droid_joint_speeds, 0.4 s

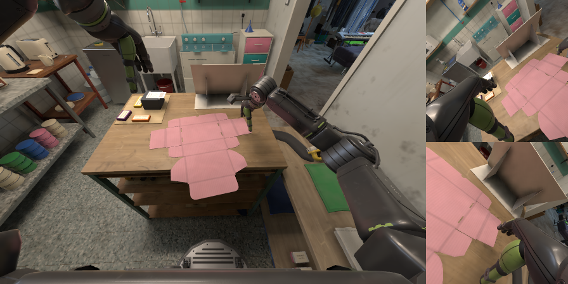R joints 70 27 -60 79 45 -83 34, 620 -157 131, -8 -12 -99, 99 12 -10, 96, tips 15 -12 123, 21 106 124, 4 106 125, -13 107 122, -28 104 102. L joints 115 46 -75 104 83 -98 56, 478 187 400, 0 0 -100, -100 0 0, 96, tips 15 12 123, 21 -106 124, 4 -106 125, -13 -107 122, -28 -104 102. Torso joints 447. Base. Head 0 48. Camera 103 1 564, 67 0 -75, 0 -100 0

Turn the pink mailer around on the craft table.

[-0.04, -0.01, -0.01, -0.02, -0.03, 0.05, 0.00, 0.11, 0.000, 0.030, 0.002, 0.000, -0.030, 0.002, 0.000, -0.030, 0.000, 0.000, -0.030, 0.000, 0.000, -0.022, 0.012, -0.12, -0.09, -0.08, -0.35, -0.16, 0.11, -0.36, 0.11, 0.000, -0.027, 0.002, 0.000, 0.030, 0.003, 0.000, 0.030, 0.000, 0.000, 0.030, 0.000, 0.000, 0.022, 0.012, 0.000, 0.000, 0.000, 0.000, 0.00, 0.00]
